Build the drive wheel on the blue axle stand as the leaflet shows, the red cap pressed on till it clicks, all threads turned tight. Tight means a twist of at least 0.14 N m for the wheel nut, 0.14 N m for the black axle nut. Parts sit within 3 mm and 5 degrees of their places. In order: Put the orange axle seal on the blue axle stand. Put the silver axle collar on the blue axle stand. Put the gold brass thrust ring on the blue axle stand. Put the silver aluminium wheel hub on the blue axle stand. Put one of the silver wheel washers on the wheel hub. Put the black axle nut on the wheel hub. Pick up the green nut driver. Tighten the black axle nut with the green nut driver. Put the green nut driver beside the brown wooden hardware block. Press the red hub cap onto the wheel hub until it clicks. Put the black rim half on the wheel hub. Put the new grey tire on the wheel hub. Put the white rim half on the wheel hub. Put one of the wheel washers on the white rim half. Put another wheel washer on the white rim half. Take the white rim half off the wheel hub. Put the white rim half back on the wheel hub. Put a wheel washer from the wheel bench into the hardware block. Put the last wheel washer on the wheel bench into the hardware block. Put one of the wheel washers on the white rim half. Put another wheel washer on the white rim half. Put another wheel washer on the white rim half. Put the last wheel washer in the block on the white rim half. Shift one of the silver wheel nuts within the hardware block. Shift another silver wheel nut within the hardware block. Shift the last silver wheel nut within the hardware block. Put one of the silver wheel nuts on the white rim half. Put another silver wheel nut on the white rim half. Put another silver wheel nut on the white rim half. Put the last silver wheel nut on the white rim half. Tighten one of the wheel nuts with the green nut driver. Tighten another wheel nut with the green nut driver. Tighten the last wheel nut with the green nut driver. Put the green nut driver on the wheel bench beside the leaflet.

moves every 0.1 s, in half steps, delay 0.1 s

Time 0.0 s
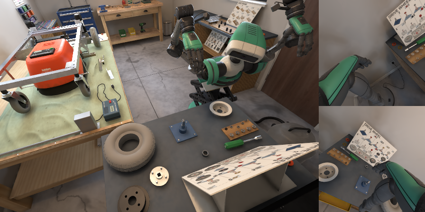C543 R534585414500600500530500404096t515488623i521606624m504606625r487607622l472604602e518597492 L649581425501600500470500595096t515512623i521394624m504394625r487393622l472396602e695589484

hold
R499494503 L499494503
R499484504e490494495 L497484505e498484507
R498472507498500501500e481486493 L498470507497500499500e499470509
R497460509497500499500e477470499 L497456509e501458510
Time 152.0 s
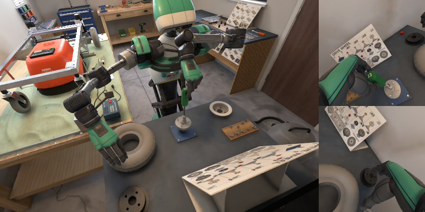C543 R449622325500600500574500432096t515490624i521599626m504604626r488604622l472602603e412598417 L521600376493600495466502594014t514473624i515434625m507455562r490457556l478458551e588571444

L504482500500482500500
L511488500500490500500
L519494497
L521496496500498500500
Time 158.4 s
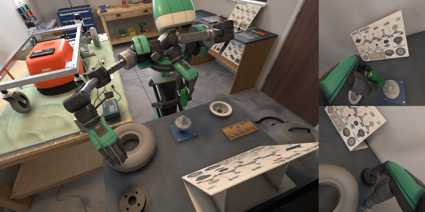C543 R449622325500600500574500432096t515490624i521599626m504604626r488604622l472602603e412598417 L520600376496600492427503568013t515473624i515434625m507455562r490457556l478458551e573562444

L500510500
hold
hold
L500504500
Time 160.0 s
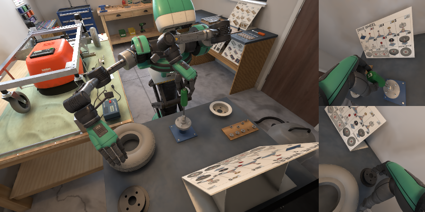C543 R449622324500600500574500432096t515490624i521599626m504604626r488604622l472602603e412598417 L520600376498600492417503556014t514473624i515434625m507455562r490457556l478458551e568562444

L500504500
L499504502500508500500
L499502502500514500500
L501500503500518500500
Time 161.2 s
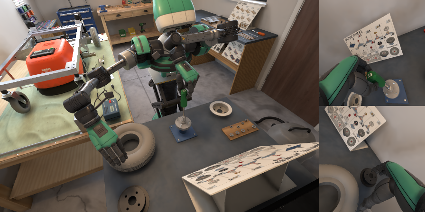C543 R449622324500600500574500432096t515490624i521599626m504604626r488604622l472602603e412598417 L520602376496600493437503578013t514473624i515434625m507455562r490457556l478458551e578563445

L499500502500504500500
L500500500
hold
L502500501t501489498i502511498
Lt500496499i500504499
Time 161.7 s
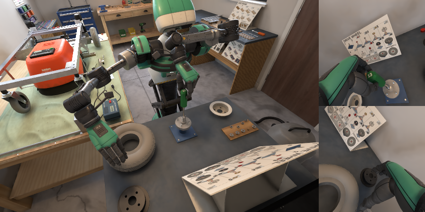C543 R449622324500600500574500432096t515490624i521599626m504604626r488604622l472602603e412598417 L520602376495600493440503580013t514473624i515434625m507455562r490457556l478458551e579563445

L500502500t500501500i500499500
L500502500t500501500
L500502500t500501500i500498500
L499502502t500502500i500498500
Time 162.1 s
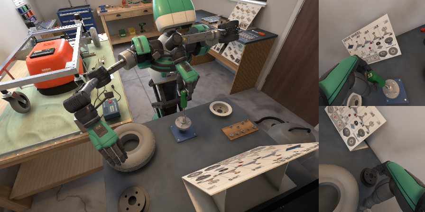C543 R449622324500600500574500432096t515490624i521599626m504604626r488604622l472602603e412598417 L520602376495600493440503580016t514475625i515432625m507455562r490457556l478458551e579563445

L499500502t500507500i500494500m500501502r500501501l500501501
L502488501503500499500t500508500i500493500m500501506r500503503
L502474501505500498500t501506500i500495500r500502506l501502505
L504464502506500496500m499500506l501501504
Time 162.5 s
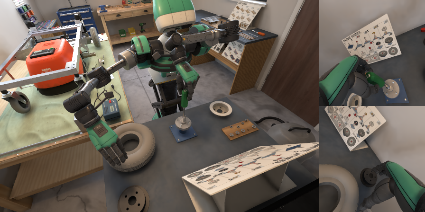C543 R449622324500600500574500432096t515490624i521599626m504604626r488604622l472602603e412598417 L520602376496600494440502580024t514480625i515426625m507456565r490459557l478459551e579563445

L504462502507500494500m499500506r500500503l501501506
L504466502507500494500r500500502
L502472501506500496500m500500503r500500502l500501503
L502484501r500500502
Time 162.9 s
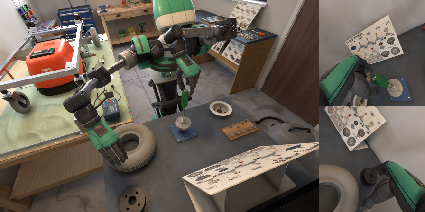C543 R449622324500600500574500432096t515490624i521599626m504604626r488604622l472602603e412598417 L521595376499600498439501580028t515483625i515424625m506456573r490460563l479460558e575560445

Lr500500502l500500501
Lr500500502
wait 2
Lt500503500i501495501m500500504
Lt500512501i502489502m499495523
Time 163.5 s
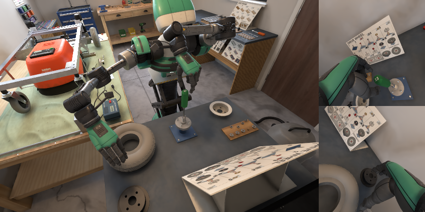C543 R449622324500600500574500432096t515490624i521599626m504604626r488604622l472602603e412598417 L521593377500600500439500580028t515483625i515424625m506456574r490460566l478461559e574559446

L500498500t500522500i506477500m499472544
Lt500523498i506478498m500449543
Lt500517497i506486498m501446525
Lt500509498i504492498m501468506
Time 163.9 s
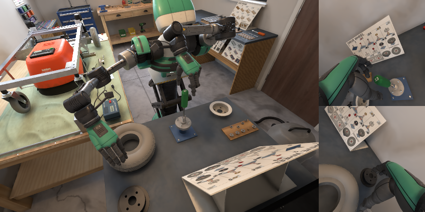C543 R449622324500600500574500432096t515490624i521599626m504604626r488604622l472602603e412598417 L521593376500600500439500580072t515503625i520402626m505430619r490460566l478461559e574559446

Lm501484500
hold
hold
L500500500500502500500t500496501i500503501m500502500
